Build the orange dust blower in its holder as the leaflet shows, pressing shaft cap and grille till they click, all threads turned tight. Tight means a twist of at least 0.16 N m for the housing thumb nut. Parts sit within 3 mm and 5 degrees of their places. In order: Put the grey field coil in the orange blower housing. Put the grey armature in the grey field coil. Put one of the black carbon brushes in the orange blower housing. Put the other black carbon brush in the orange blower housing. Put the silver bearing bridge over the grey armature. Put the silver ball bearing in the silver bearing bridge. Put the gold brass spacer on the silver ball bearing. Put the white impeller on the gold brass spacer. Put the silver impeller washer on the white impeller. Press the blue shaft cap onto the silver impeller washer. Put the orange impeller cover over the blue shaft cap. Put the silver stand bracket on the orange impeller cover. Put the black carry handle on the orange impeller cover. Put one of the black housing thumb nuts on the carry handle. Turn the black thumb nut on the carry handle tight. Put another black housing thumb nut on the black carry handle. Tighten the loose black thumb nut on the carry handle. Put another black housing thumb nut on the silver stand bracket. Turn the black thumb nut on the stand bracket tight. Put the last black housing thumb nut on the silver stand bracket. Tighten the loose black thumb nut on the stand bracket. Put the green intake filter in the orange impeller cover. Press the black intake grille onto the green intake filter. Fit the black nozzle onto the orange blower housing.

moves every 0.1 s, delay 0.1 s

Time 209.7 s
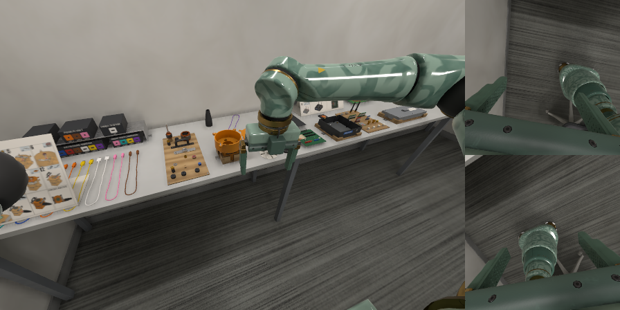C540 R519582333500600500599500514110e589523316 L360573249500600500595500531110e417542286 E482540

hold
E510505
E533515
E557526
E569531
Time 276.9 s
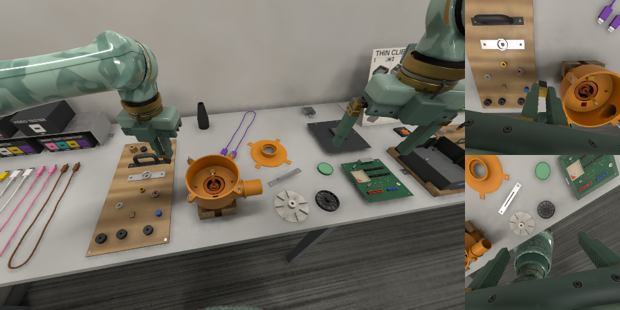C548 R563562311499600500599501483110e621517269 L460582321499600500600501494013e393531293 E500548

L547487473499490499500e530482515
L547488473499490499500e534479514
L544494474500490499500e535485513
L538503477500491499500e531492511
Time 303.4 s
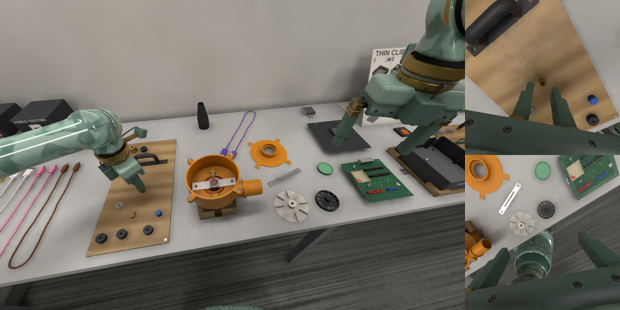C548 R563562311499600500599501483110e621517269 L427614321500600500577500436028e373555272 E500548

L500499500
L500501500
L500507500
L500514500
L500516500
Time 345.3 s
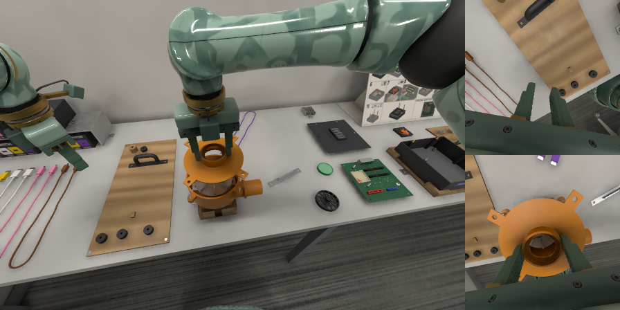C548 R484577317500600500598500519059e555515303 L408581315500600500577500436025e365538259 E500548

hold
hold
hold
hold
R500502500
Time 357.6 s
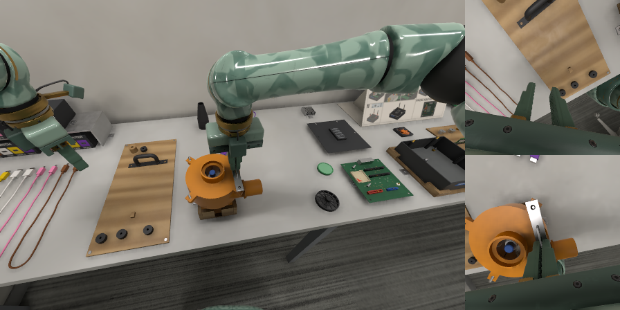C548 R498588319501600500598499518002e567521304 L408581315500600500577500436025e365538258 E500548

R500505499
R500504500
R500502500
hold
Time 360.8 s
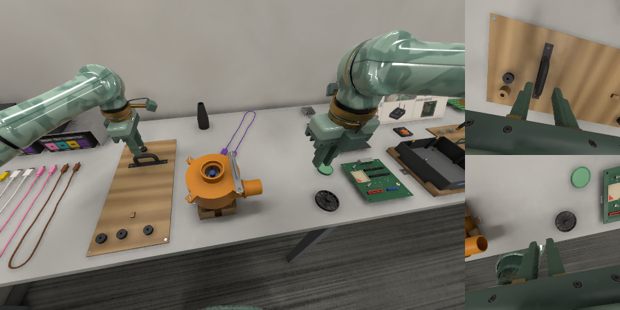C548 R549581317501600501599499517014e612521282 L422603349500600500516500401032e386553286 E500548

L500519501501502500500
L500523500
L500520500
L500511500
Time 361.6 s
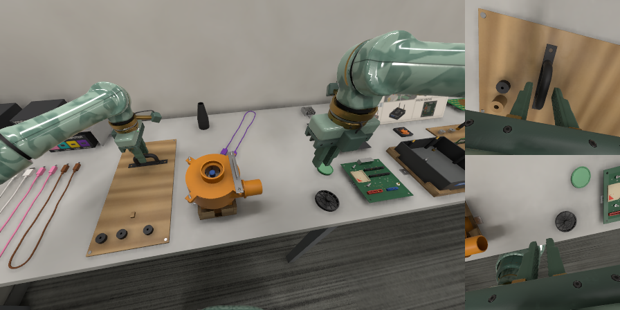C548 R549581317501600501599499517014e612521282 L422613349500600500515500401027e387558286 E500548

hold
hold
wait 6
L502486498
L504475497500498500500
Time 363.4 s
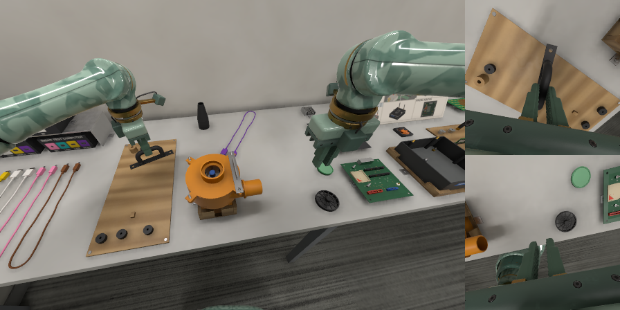C548 R549581317501600501599499517014e612521282 L436596339499600501555501417013e385546287 E500548

L520483485499481500500
L520484485500482500500
L521484485500482500500
L521483485500481499500
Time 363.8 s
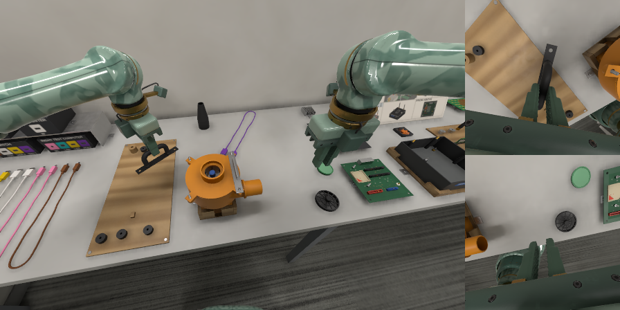C548 R549581317501600501599499517014e612521283 L444589333499600501576501435013e387539289 E500548

L520483486500481500500
L520483485500481500500
L521484485500481499500
L520484485500482499500
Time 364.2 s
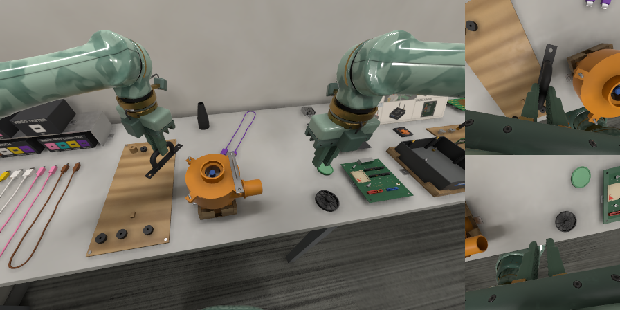C548 R549581317501600501599499517014e612521283 L453582326499600501591501459013e390531291 E500548

L520483485499482500500
L520483485499481500500
L520484485500481500500
L520484485500482499500
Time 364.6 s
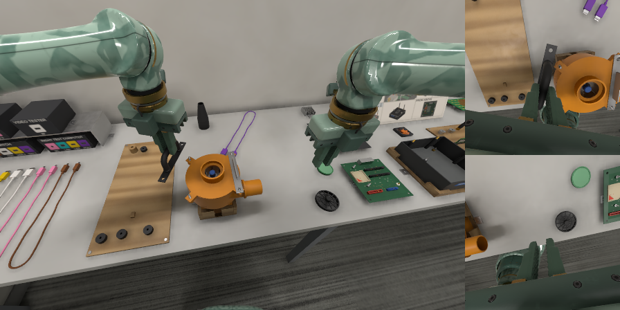C548 R549581317501600501599499517014e612521283 L462576320499600500599501486013e395522293 E500548

L519486486500482499500
L517490488500483500500
L512500491500488500500
L507509494500495500500
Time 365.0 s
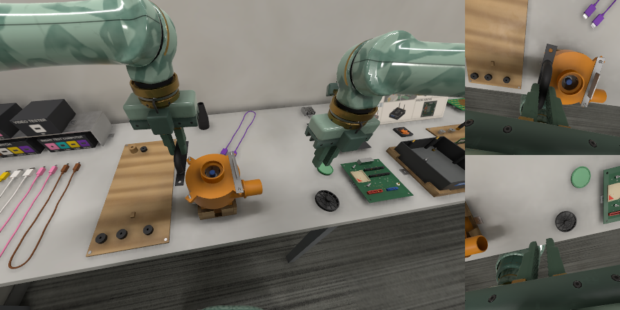C548 R549581317501600501599499517014e612521283 L469571315499600500599501512013e400515293 E500548

L503508497
L501503499
hold
hold
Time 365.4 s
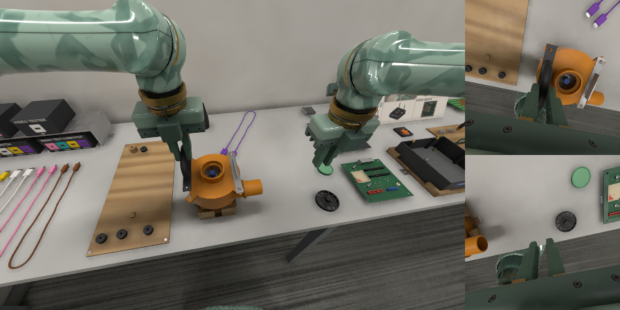C548 R549581317501600501599499517014e612521283 L471574314499600500599501514013e401516294 E500548

L499500500500499500500
L499502499
L500503498
L500504498
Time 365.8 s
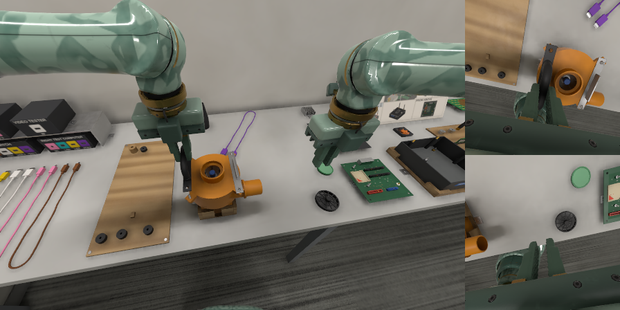C548 R549581317501600501599499517014e612521282 L470575313499600500599501515013e401517294 E500548

L500505498
L500505498
L500505499
L499505500
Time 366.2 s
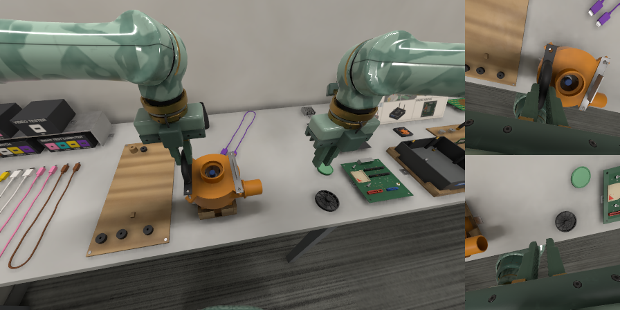C548 R549581317501600501599499517014e612521282 L470577313499600500599501515013e401518294 E500548

L499504500
L500504499e500507502
L500505499
L500505500
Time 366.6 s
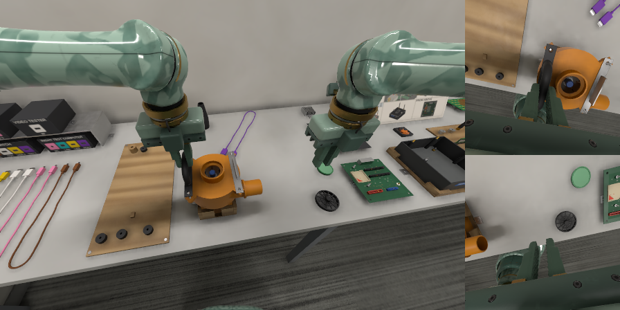C548 R549581317501600501599499517014e612521282 L470579313499600500599501515013e400521295 E500548

L500504500
L500504499
L500505499
L500505499
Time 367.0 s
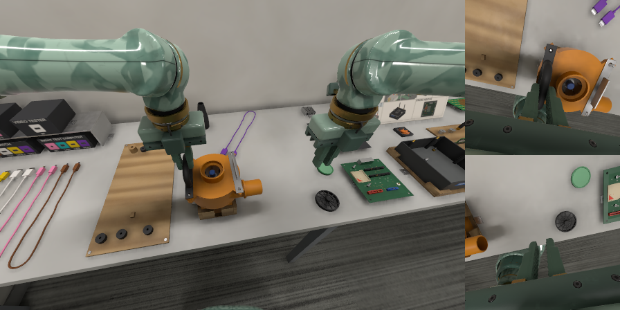C548 R549581317501600501599499517014e612521282 L470581313499600500599501515013e400522295 E500548

L500505499
L500504499
L500503499
hold
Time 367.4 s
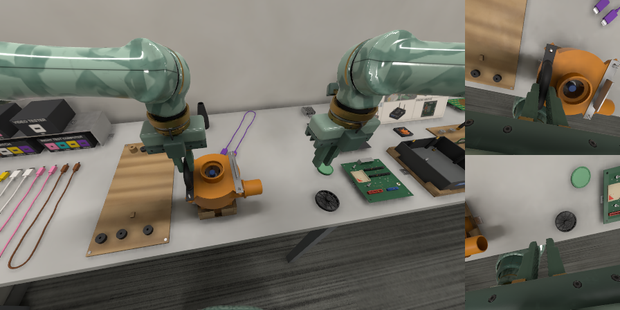C548 R549581317501600501599499517014e612521283 L470583313499600500599501515013e400523296 E500548

hold
L500500500
L500499499500500500513
hold
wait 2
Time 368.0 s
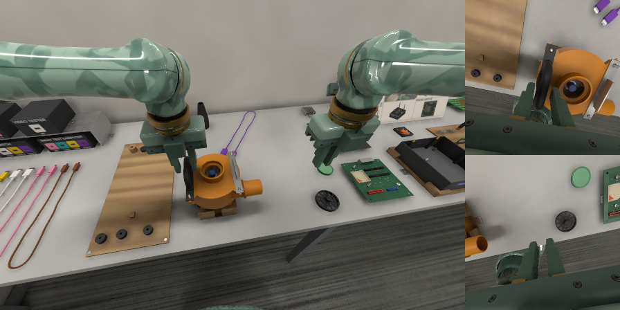C548 R549581317501600501599499517014e612521282 L470583313499600500599501515026e400523296 E500548

L500497500
L500487500
L498476502500499500500
L490475509500494500500
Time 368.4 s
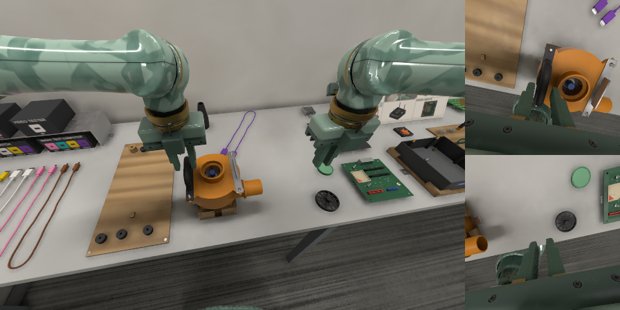C548 R549581317501600501599499517014e612521282 L470578313499600500599501515026e400519295 E500548

L480483517500489500503
L471497525500485500500
L467508529500482500500
L465513530500481500500
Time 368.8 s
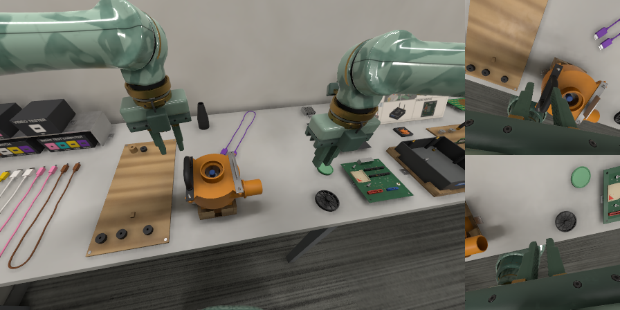C548 R549581317501600501599499517014e612521282 L459576323500600500593500536029e394519291 E500548

L465514530501482500500
L465514531501481500500
L466513530500481500503
L466513530500482501500
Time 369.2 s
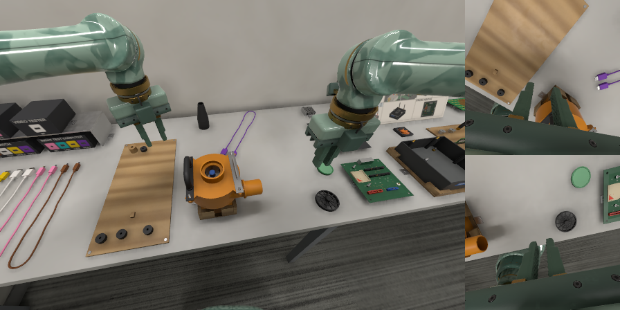C548 R549581317501600501599499517014e612521282 L444582337500600499580500560030e390523289 E500548

L465514531501481501503
L465513531501481500500
L464513531501481500500
L466515530501482500500
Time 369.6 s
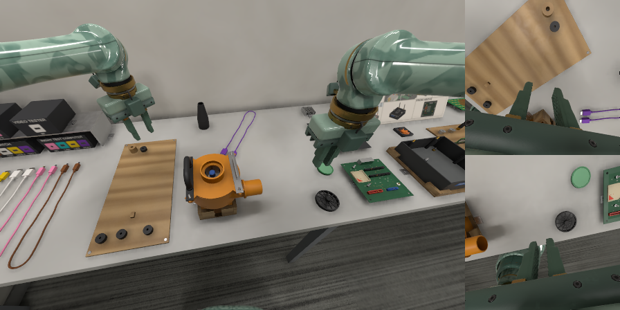C548 R549581317501600501599499517014e612521282 L429588350500600499559500580033e390528290 E500548

L469516528501482501500
L472520525501481501500
L477525521501483500503
L482534517501490500500
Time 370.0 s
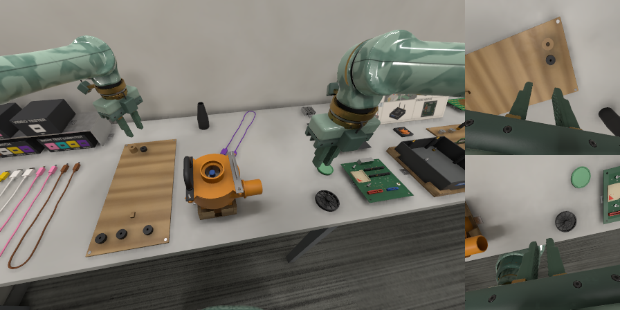C548 R549581317501600501599499517014e612521282 L417596361500600499536500593036e393533293 E500548

L486541513
L493537508
L498527503
L501513500
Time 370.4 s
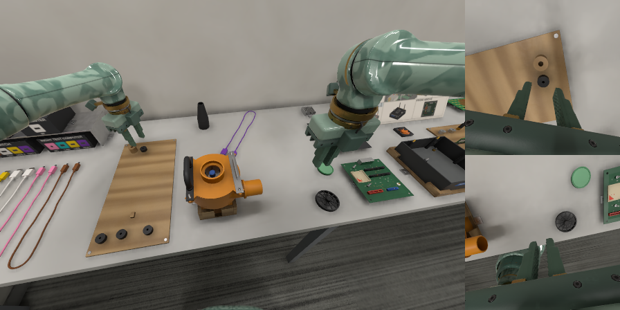C548 R549581317501600501599499517014e612521282 L413612365500600499533500594036e397542296 E500548

L501504499
hold
hold
L502508500
L504516500
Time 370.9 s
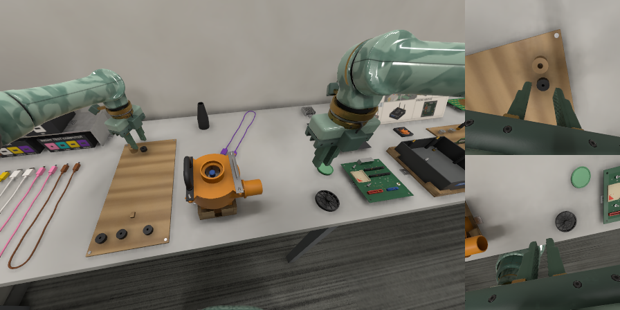C548 R549581317501600501599499517014e612521282 L413613365500600500533500594036e397544296 E500548

L503519500
L500515500
L500509499500500501500
hold
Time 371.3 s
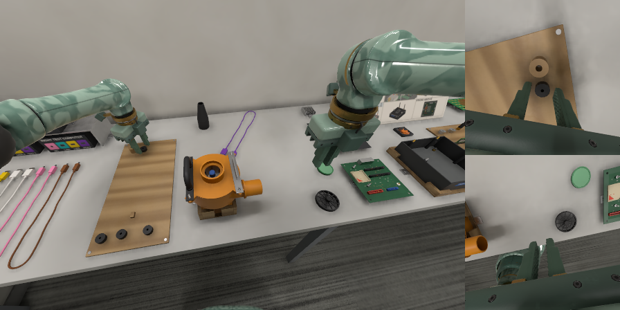C548 R549581317501600501599499517014e612521282 L414621365500600500533500594036e399547296 E500548

hold
hold
L500500500500500500478
hold
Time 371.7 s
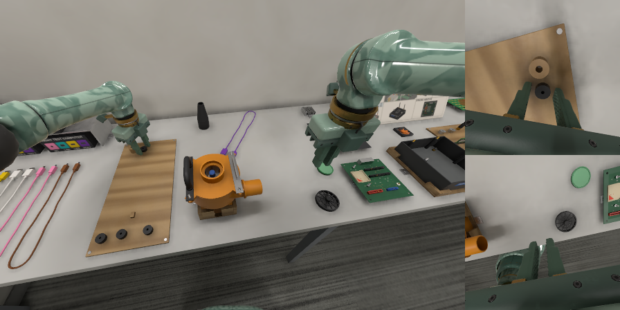C548 R549581317501600501599499517014e612521282 L414621365500600500533500594036e399547297 E500548

hold
hold
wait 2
L501488498
L504477496
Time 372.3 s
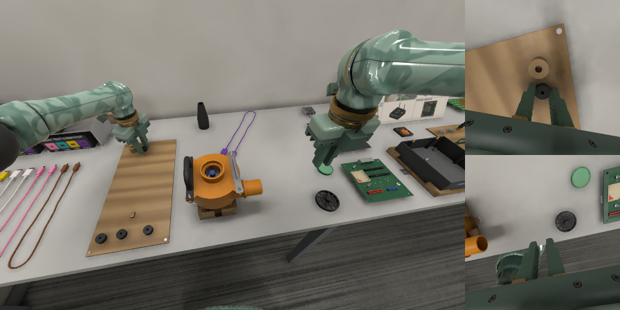C548 R549581317501600501599499517014e612521282 L415619365499600500533500594023e398546296 E500548

L515471490500504499500
L526472482500508499500
L533473477500509500500
L535474476499509500500
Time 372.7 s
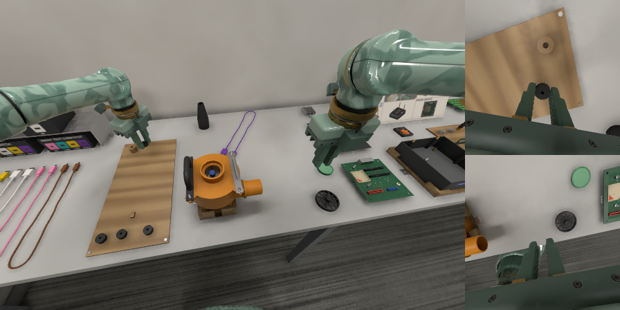C548 R549581317501600501599499517014e612521282 L424607358500600501542499591023e393539293 E500548

L536474475499510500500
L536474475499510500500
L537474475499510500500
L536474475499510500500e506480501
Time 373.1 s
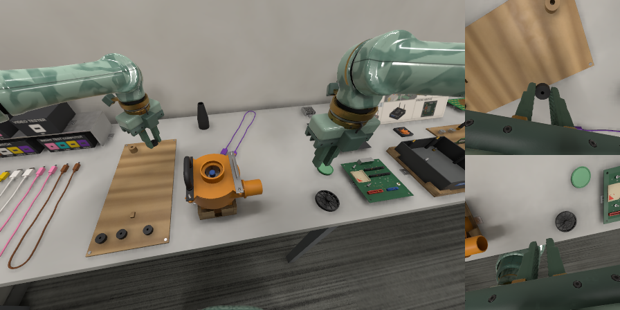C548 R549581317501600501599499517014e612521282 L439596348499600501554500584023e393532293 E500548

Re501504500 L537474475499510499500e507479501
L536474475499510499500
L537474475499510500500
L536474476500510500500
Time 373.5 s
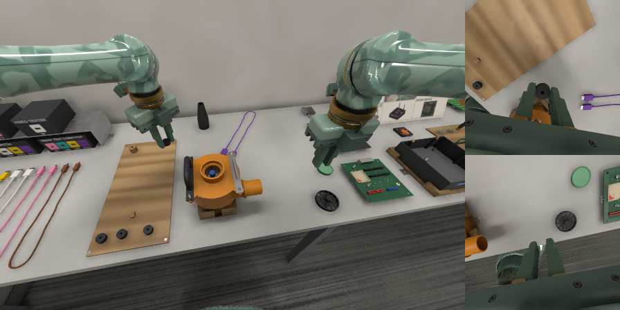C548 R549581317501600501599499517014e612522283 L454585337499600500566500575023e397523294 E500548

L536475476500510500500
L532479477499509500500
L523493484499507500500
L512507492
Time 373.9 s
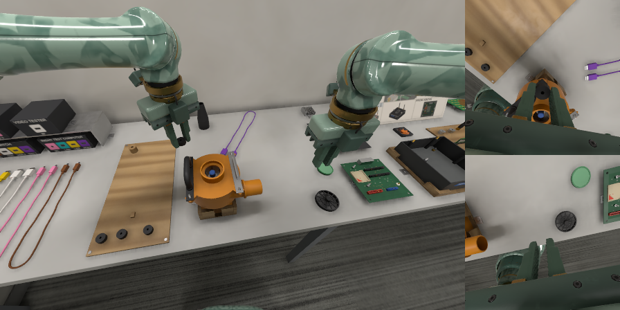C548 R549581317501600501599499517014e612522283 L467578329499600500576501566023e403517296 E500548

L504509497500501499500
hold
L500499499
hold
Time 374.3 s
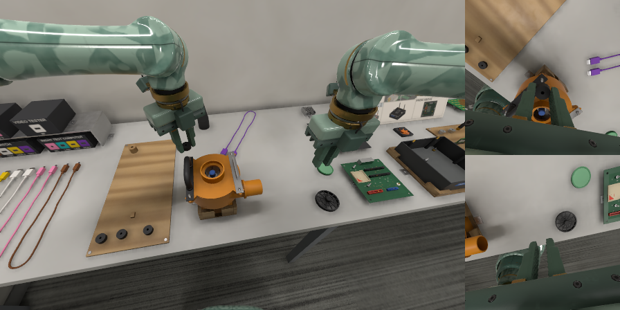C548 R549581317501600501599499517014e612522283 L468580328500600500576500565023e403518296 E500548

L500500500
L500502500
L500504499
L500505499
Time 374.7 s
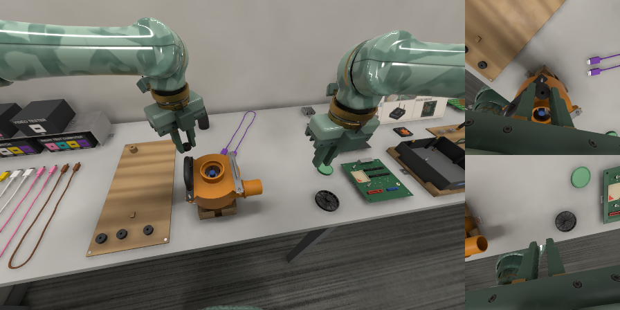C548 R549581317501600501599499517014e612522283 L468581328500600500576500565023e403519296 E500548

L500505499
L500505499
L500505499
L499505499
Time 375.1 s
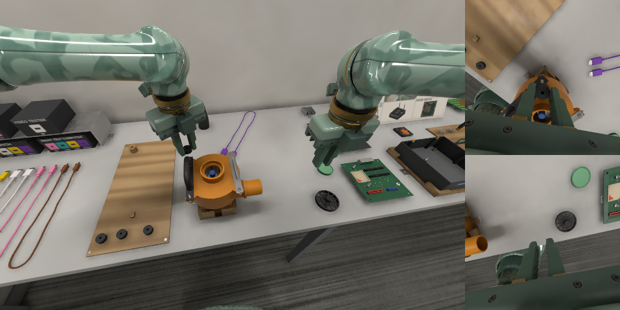C548 R549581317501600501599499517014e612522283 L468584328500600500576500565023e403520296 E500548

L499505500
L500505500
L500505499
L500505499
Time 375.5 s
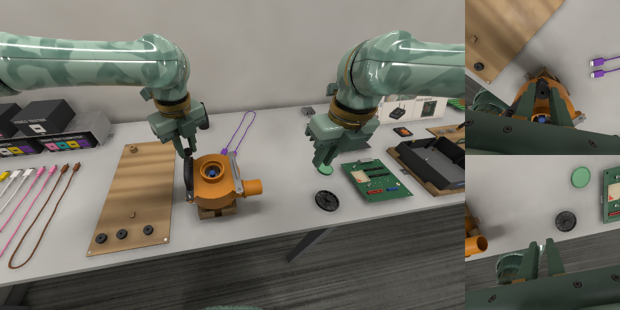C548 R549581317501600501599499517014e612522283 L468586328500600500576500565023e403522297 E500548

L500506499
L500505499
L500505500
L500505500
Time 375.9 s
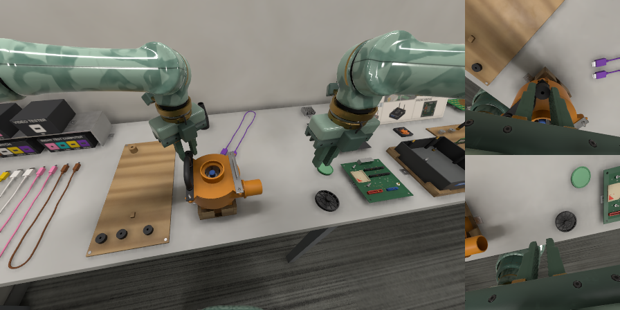C548 R549581317501600501599499517014e612522283 L468588328500600500576500565023e403523297 E500548

hold
hold
L500500499500518500500
L500500499500536500500
